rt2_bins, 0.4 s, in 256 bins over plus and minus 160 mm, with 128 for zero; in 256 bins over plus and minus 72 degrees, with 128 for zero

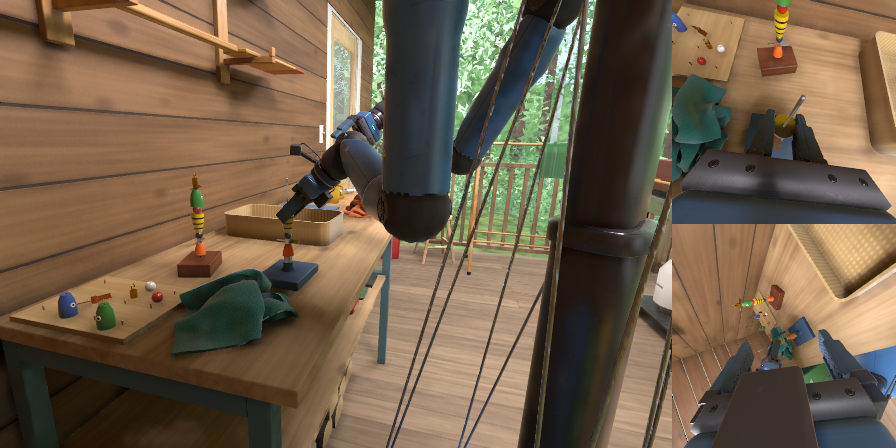R 581 -122 307, 17 77 -62, 0 -63 -78, 94. L 468 162 161, 61 35 -71, 49 -87 0, 27. Base. Camera -250 645 348, 73 -65 -24, -66 -75 2

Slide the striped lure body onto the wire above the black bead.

0 128 128 128 128 128 128 0 128 128 128 128 128 128 130 128 128 128
